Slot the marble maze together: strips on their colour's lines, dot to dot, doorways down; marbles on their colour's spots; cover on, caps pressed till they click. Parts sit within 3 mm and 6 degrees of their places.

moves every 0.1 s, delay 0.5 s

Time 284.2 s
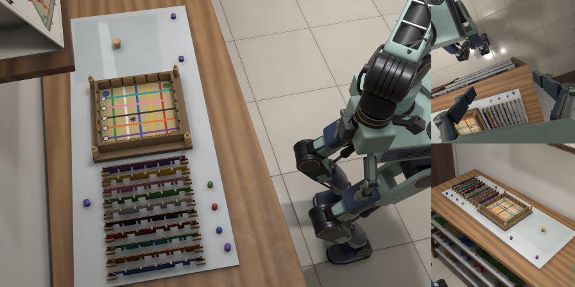C557 R571720383500600501512501401138e615647459

hold
R500498500
R500492500e500492500
R500484500e500483500
R500477500e500479500
R500474500e500479500
R500476500e500479500
R500479500e500479500
R500480500e500479500
R500480500e500479500
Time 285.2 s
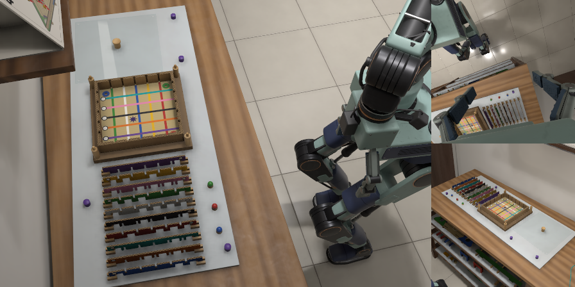C557 R571713383500600501512501401138e615642459

R500480500e500479500
R500484500e500480500
R500490500e500484500
hold
hold
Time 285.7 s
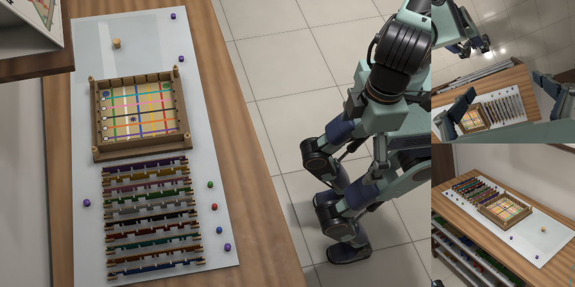C557 R571702383500600501512501401138e615632459

hold
hold
hold
B504498502
B515494508
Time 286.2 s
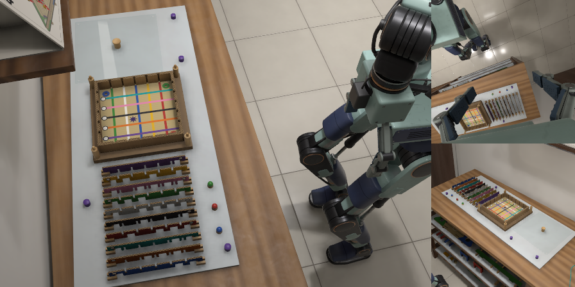C557 R571696383500600501512501401138e615623459

B529488516
B541483522
B547481524
B544482523
B536486520
B523491513
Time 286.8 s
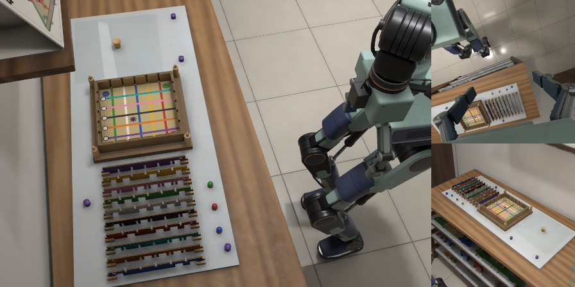C557 R570696383500600501513501401138e612624460

hold
hold
hold
hold
hold
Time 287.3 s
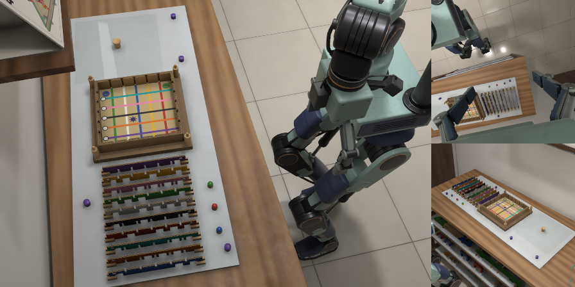C557 R553696384501600501521501402138e590624464

hold
R490510497500500500460
R478521493500500500460
R467531490500501500460
R461535488500501500460
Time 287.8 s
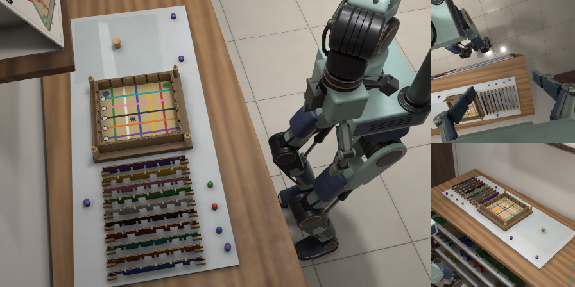C557 R552696384500600501522501402138e588624464

R458538488500501500460
R458539487499501501460
R458539487499501501460
R458539488499501501460
R456540487499501501460
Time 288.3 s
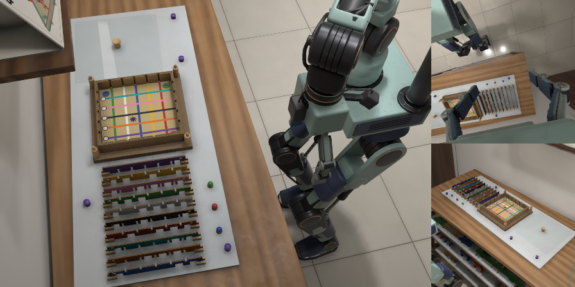C557 R544704381501600501522501402120e582625459

R457539487499500501472
R458539487499500501500
R458539487499501501500
R457539487
R457539487499501501500
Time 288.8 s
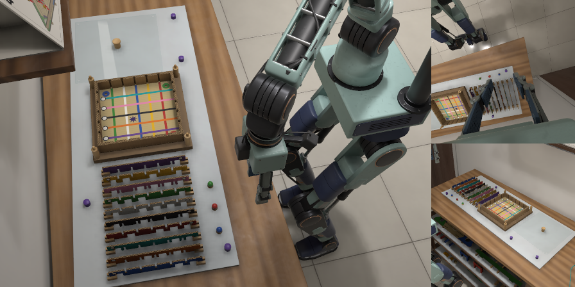C557 R521726375501600501520501402048e566633446

R458539487
R458538487
R458538487499501502500
R459538488
R465536489
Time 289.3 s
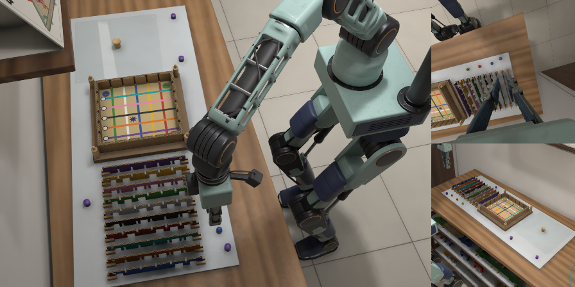C557 R498747368501600501519501402020e548649434

R473533491
R485525494
R493518496
R497509498
R499505499
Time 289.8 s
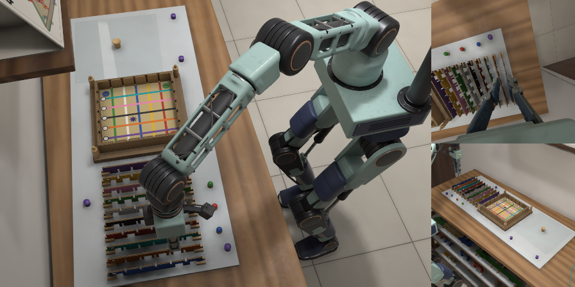C557 R475769362501600501517501401020e533677423

R500501500500501500500
hold
hold
R502510499
R504520499500499500500
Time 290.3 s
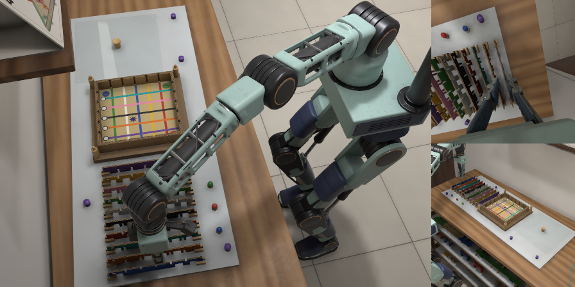C557 R467782359500600500517500401020e529694420

R504526499
R503524499
R502521499
R501517500500500501480
R499510500
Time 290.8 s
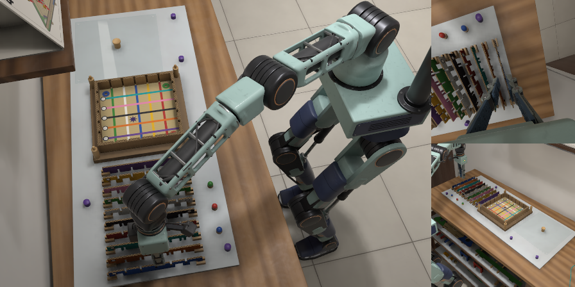C557 R468785359500600500517500401020e529696419

hold
hold
hold
R500500500
hold
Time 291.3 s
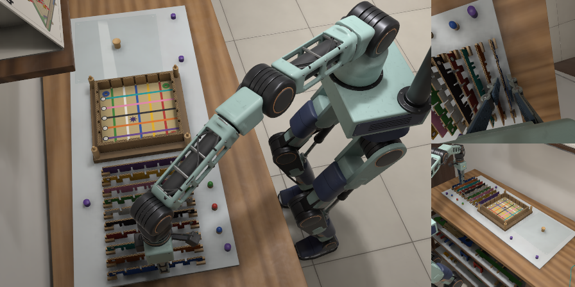C557 R469795359500600500517500401020e529700418

hold
hold
hold
R500497500
R500485500
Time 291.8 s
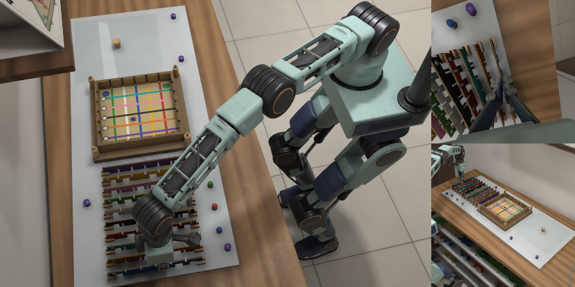C557 R469796359499600500517500402003e529700418

R500471500
R500460502
R500458507500498499500
R496465521500492499500
R492475537500487499500
R489486551500482499500
R488495559501479500500
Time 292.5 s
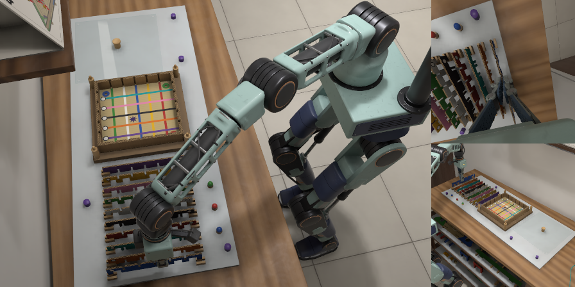C557 R469788359499600500517500402003e529696419

R487500561501478500500
R487500561501478500500e490479541
R487500561501479500500
R487500561501479499500
R487500561501478499500
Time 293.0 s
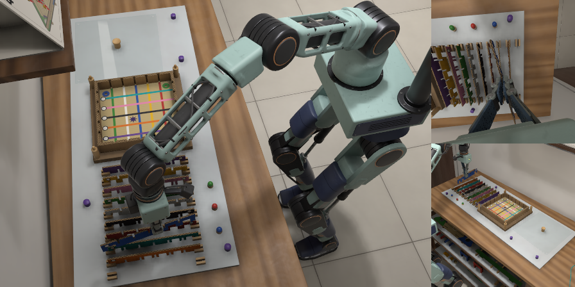C557 R465774377500600499539500408003e528676430

R487500561501478500500
R487500561501479500500
R487500560500478500500
R487500561501478499500
R487500562501478500500
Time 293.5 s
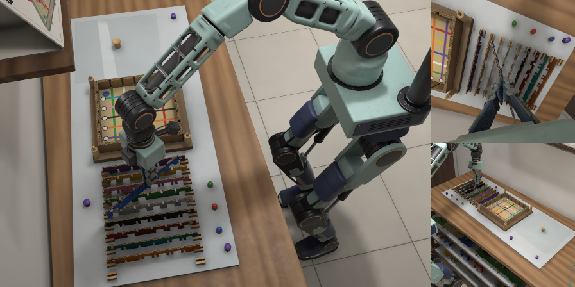C557 R458774410500600500573500431003e524664452

R487501561501478500500
R487501560500478500500
R487500559500479500500
R488500557501480500500
R490504549501483500500
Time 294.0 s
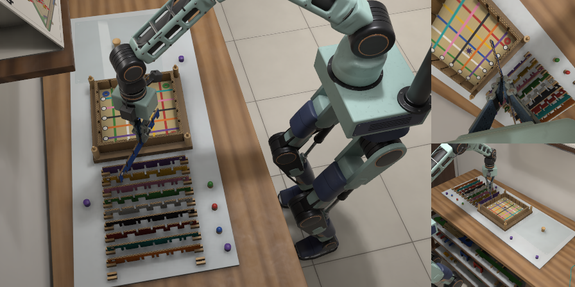C557 R451773443500600500594500467003e522661473

R492510536501487500500
R495514522501492500500
R498515509500496501500
R499510503
R500504500
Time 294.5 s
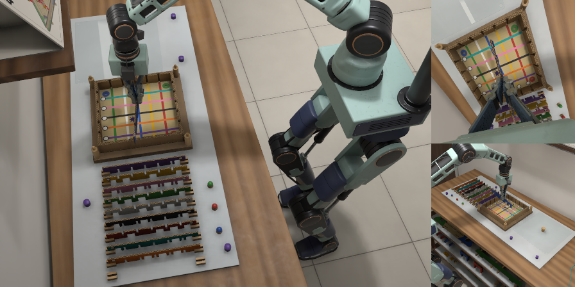C557 R445774476500600500600500506003e522663492

R500501500
hold
hold
hold
R499500498500500499500
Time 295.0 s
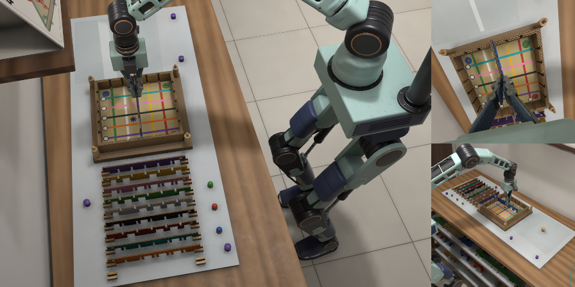C557 R443780484499600500599501517003e520668498

R498500496
R498500496499500499500
R499501498
R499502500499500499500
R499503500
R500503500499500500500
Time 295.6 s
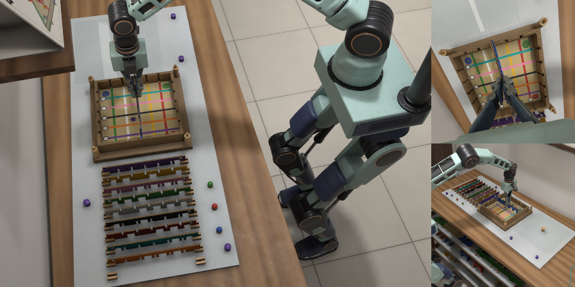C557 R443780484500600500599500517003e520669498

R500502500
R500502501
R500502501
R500502501
R500503500
